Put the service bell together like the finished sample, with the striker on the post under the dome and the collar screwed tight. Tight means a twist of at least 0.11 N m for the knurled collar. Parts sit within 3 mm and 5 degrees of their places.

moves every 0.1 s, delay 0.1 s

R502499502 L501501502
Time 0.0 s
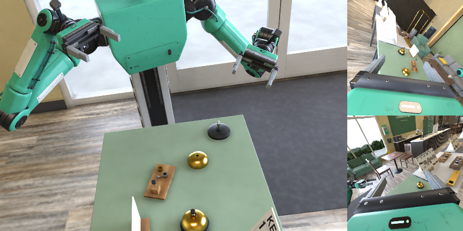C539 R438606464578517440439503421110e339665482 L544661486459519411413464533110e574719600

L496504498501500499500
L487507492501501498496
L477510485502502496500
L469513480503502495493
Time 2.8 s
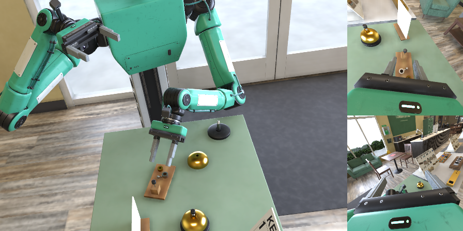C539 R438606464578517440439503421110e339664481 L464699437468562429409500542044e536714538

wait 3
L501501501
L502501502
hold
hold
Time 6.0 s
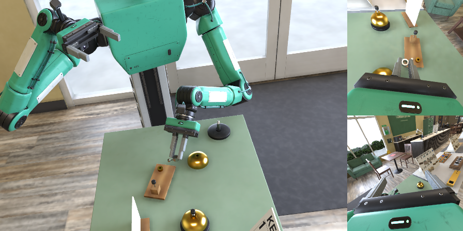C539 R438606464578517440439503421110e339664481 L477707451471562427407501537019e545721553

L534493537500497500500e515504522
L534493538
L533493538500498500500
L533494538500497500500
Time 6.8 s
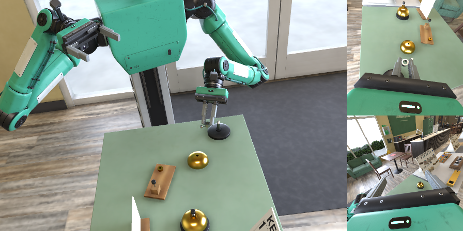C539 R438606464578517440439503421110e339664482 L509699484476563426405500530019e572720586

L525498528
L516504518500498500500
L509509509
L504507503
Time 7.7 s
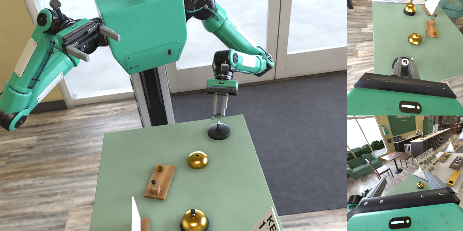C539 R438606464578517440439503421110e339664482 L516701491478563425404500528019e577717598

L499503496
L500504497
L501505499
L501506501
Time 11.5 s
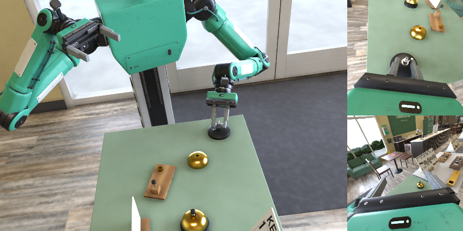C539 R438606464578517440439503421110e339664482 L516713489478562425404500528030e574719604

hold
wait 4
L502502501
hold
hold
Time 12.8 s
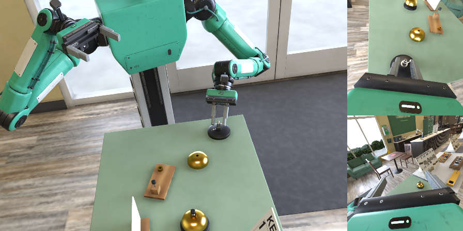C539 R438606464578517440439503421110e339664482 L515709489478563425404500528030e574719601

L479488462501503500500
L475499456501503500530
L474504454501503500500
L475505455501503499516
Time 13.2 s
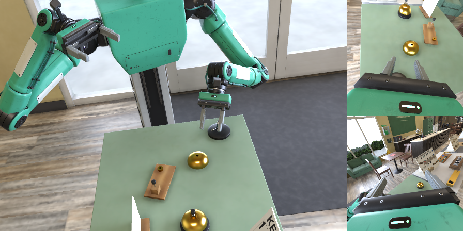C539 R438606464578517440439503421110e339664482 L504704470475564428405500532060e564721572

L478509461
L483512469500502500512
L491514483
L497514494500501500500
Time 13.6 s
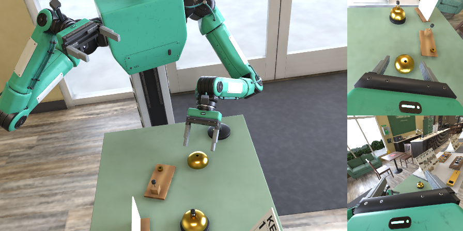C539 R438606464578517440439503421110e339664482 L494708455473565429407500536089e557720561

L500510500
hold
hold
hold
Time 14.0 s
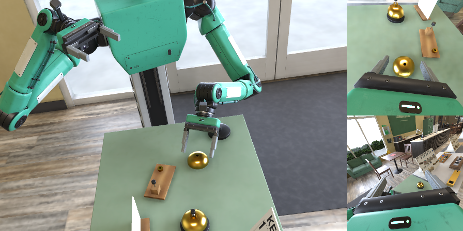C539 R438606464578517440439503421110e339664482 L494711454473566430407500536089e557721562

L501510501
L500518502
L500518502
L500515502
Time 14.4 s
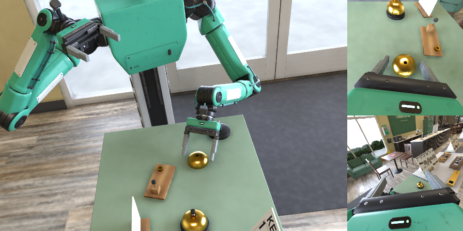C539 R438606464578517440439503421110e339664482 L493715454473566430407500536089e556722564

L501509501
hold
hold
L501501501500500500474
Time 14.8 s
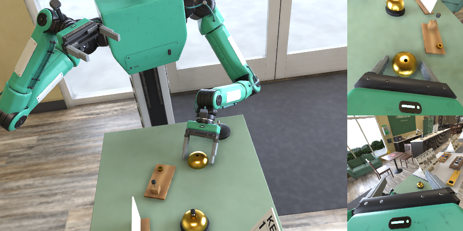C539 R438606464578517440439503421110e339664482 L493718454473565429407500536089e556723565

hold
hold
hold
L501500501
L502491502
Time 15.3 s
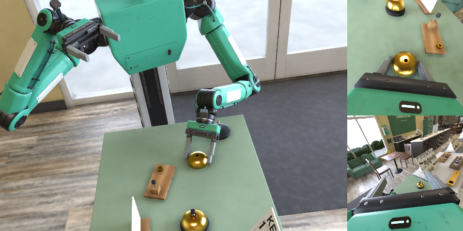C539 R438606464578517440439503421110e339664482 L493718454473566430407500536072e556723565

L503481505500499500500
L508475515500498500500
L514474526500498500500
L520479535500498500500
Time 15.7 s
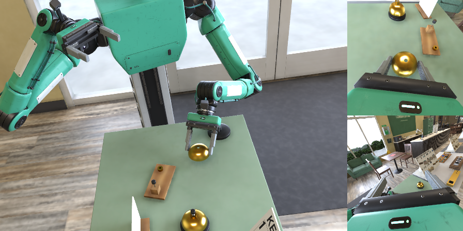C539 R438606464578517440439503421110e339664482 L496710458474566429406500534072e558721564

L523485541500498500500
L525488543500497501500
L525489543
L524489543500498500500
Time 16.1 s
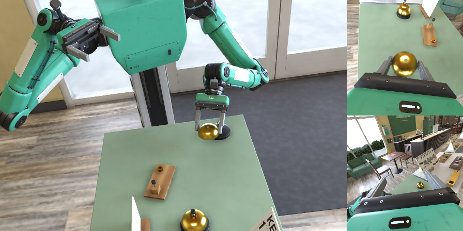C539 R438606464578517440439503421110e339664482 L506702475477565428405500531072e567720575

L523491541500498500500
L519500533500498500500e506499522
L514511522500498500500
L508519512
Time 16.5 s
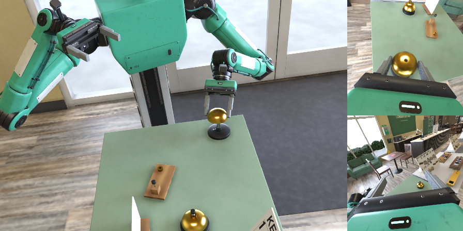C539 R438606464578517440439503421110e339664482 L516701491479565427404500528072e576717595

L504522505
L501520502
L501516501
L501509501
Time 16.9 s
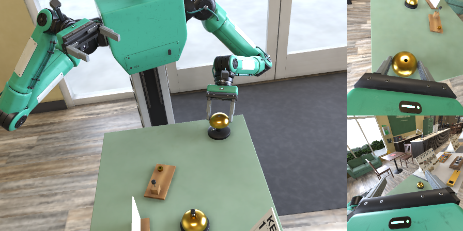C539 R438606464578517440439503421110e339664482 L517708492479565427404500528072e576718600

hold
hold
L500501499
L499501495
L499501495
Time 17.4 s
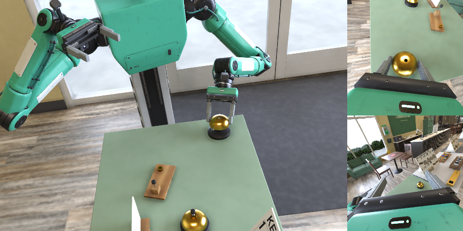C539 R438606464578517440439503421110e339664482 L516709491479565427404500528072e575718601

L499501497
L500501499
hold
hold
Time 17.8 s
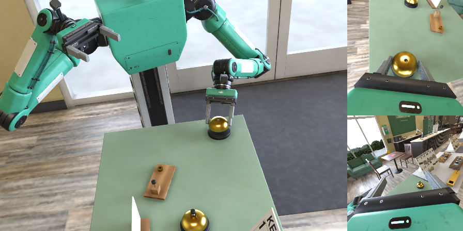C539 R438606464578517440439503421110e339664482 L515710489479565427404500528072e574719599

hold
L501501501
L501502501
L501503501
L502505501
L502506501
L501506501
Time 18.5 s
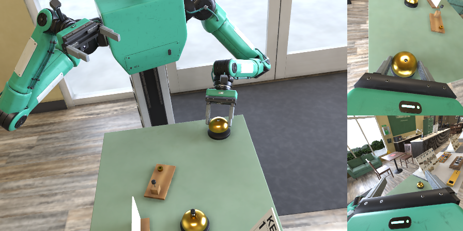C539 R438606464578517440439503421110e339664482 L516711489479565427404500528072e574719599

L501505501
L501505501
L501506502
L501505502
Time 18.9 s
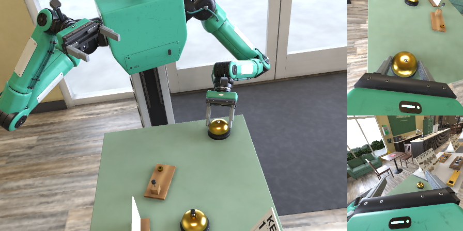C539 R438606464578517440439503421110e339664482 L516713489479565427404500528072e574720601

L501503501
hold
hold
L501502501500500500514
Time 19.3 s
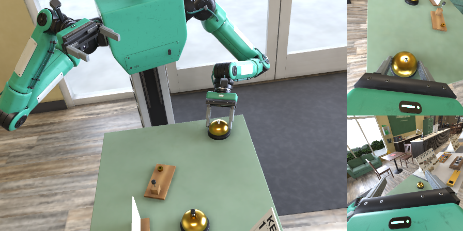C539 R438606464578517440439503421110e339664482 L515713489479565427404500528072e574720601

L501502501500500500513
L501502501
hold
R502500502
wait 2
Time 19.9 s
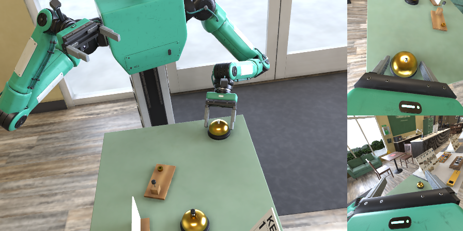C539 R438606464578517440439503421110e339664482 L515714489479565427404500528085e574720601

L500490501503500500500
L498480499506499499500
L491478493509499498500
L483482486512499498496
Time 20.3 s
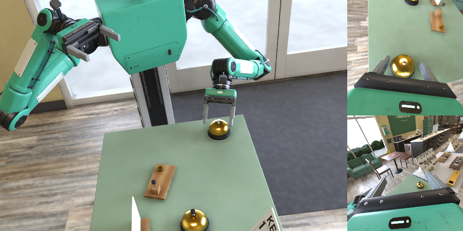C539 R438606464578517440439503421110e339664482 L513707487481571432404500527085e573719589

L475490478514499497500e481490413
L468499474516500497487e488475412
L464503470516499497500e490464414
L463505469515499497491e486458419
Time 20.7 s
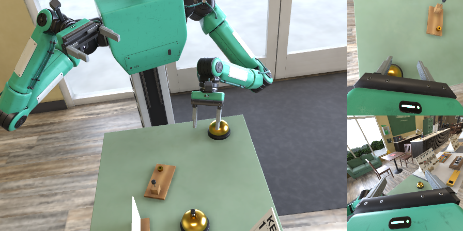C539 R438606464578517440439503421110e339664482 L499705476487586450403500525071e568710556

L462505469515499497500e480455424
L462504469515499497491e474452429
L462504469515499498500e467452435
L462504468515499498491e458456442
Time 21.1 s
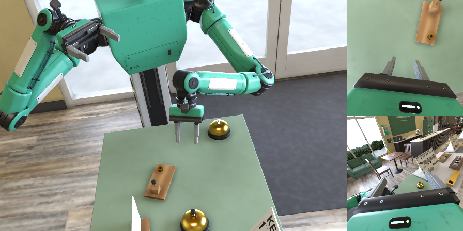C539 R438606464578517440439503421110e339664482 L482707462494595471403501523053e559691529

L461503468515499498500e447463449
L462503470515499498490e443462454
L469506476513499499500e446470465
L477508482511500499495
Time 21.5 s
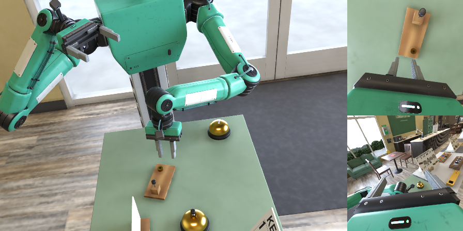C539 R438606464578517440439503421110e339664482 L467708451499600490402501522034e545679515

L487513491507500500500
L495514498504500500500
L499510501
hold
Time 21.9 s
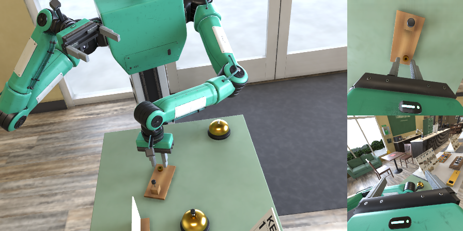C539 R438606464578517440439503421110e339664482 L462713447501600501402501522029e533675510

hold
L501501501
L501501501500499501500
L501501501500496500500
L501502501500493500500
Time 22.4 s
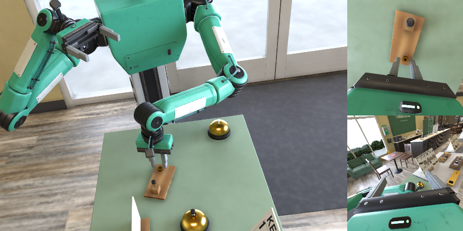C539 R438606464578517440439503421110e339664482 L462713447500600501402500521029e533675510

L500503502500490500500
L500504502500488500500
L500504502500488500500
L501504502500489501500
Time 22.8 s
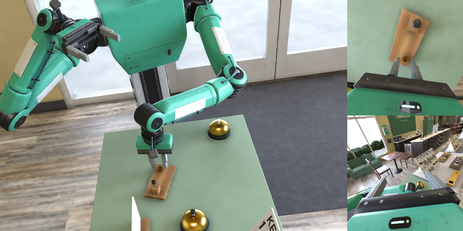C539 R438606464578517440439503421110e339664482 L462714447501600501400501505029e532677510

L501507502
L501510502500498500500
hold
L500502501
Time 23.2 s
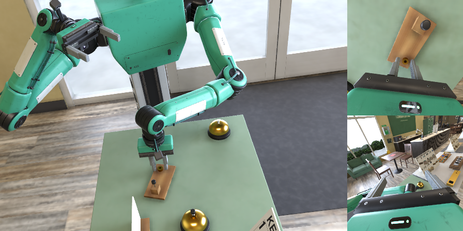C539 R438606464578517440439503421110e339664482 L462717447500600501400500497029e532678511

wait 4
L501500502
L500499502
hold
hold
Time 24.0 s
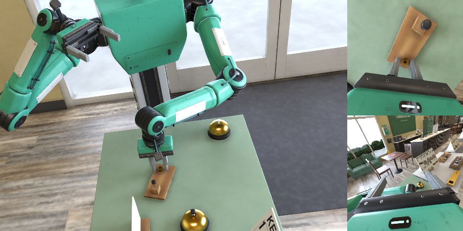C539 R438606464578517440439503421110e339664482 L462717448500600501400500497029e532678511

hold
L501501502499500500479
hold
hold
hold
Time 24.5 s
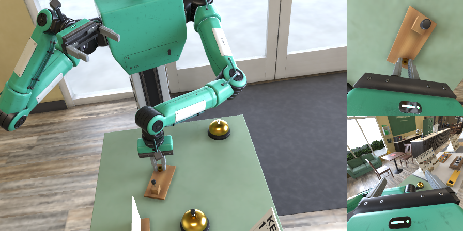C539 R438606464578517440439503421110e339664482 L462717448500600500400500497017e532678511

L504499504501498500500
L509497508500494500500
L515495513500490500500
L520493519500487500500e516492501
